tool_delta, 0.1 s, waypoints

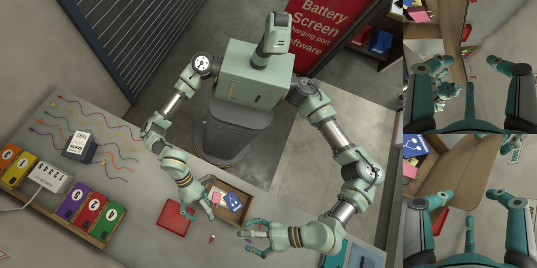R 31 740 -61, 43 58 -70, -37 -59 -72, 70, tips 0 -43 146, 37 21 147, -37 22 147. L 185 742 -138, -81 58 -8, 22 18 -96, 70, tips 0 43 147, 37 -21 146, -37 -21 146. Base. Camera 1857, 3 95 32, 100 -3 0

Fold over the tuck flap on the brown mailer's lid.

R495492514498504470501t500500500i500500500m500500500 L510500513503496530501t500500500i500499500m500499500 B500500500
